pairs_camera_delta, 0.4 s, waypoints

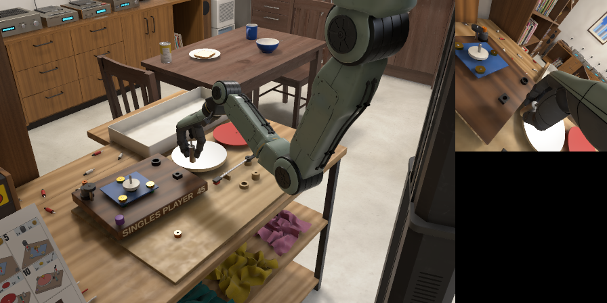R -117 1 1439, 1 86 51, -85 -26 45, 11, tips 20 38 148, 32 69 150, 7 67 149, -14 52 67. Base. Camera 869, 0 -86 -52

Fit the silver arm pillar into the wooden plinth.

position x=-93 y=-14 z=+23 rotation rx=+0.5 ry=+1.8 rz=+1.8 grip=-11 thumb thumb_x=+3 thumb_y=+22 thumb_z=-7 index index_x=-3 index_y=-12 index_z=-4 middle middle_x=+0 middle_y=-9 middle_z=-4 ring ring_x=+0 ring_y=-1 ring_z=+0 | base forward=+0 left=+0 turn_left=+0.0
